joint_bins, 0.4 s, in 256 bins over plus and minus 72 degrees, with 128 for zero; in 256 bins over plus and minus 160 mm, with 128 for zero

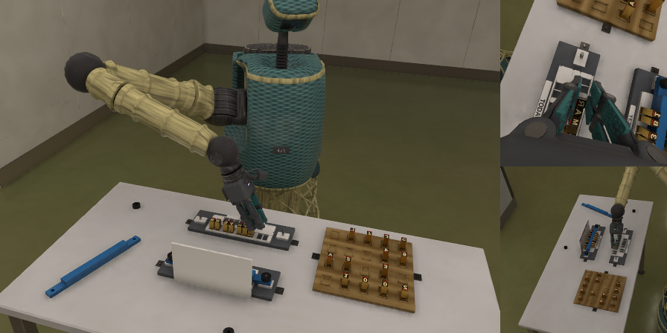R joints 131 51 50 129 110 46 -9, 597 -110 950, 14 41 -90, 95 -30 1, 18. Torso joints 543. Base. Camera 1622 -180 1703, -87 4 -49, 3 100 2

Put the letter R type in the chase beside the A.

127 128 127 128 126 127 130 0 128 128 128 128
